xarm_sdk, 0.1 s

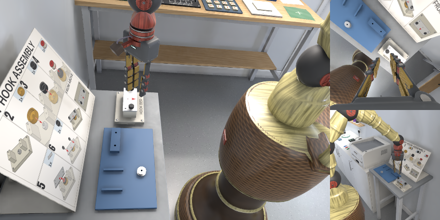R 550 54 149, 1 0 -100, 81 -59 1, 34. Camera 478 633 658, -3 -70 -71, -99 -9 13
arm.set_servo_cartesian([550.3, 54.1, 149.1, 179.7, -0.1, 54.2])
arm.set_gripper_position(216)

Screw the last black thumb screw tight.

arm.set_servo_cartesian([531.7, 52.2, 173.8, 180.0, 0.2, 54.2])
arm.set_gripper_position(383)
